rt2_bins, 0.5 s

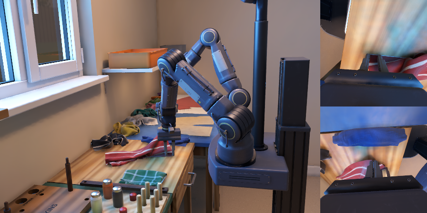R 426 -194 874, 4 21 -98, -100 -2 -5, 1. L 378 -62 775, 0 0 -100, 96 28 0, 24. Base. Camera 41 1355 1353, 25 -94 -23, -97 -25 -4

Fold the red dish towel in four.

0 128 128 128 128 128 128 255 127 128 125 128 128 128 209 128 128 128
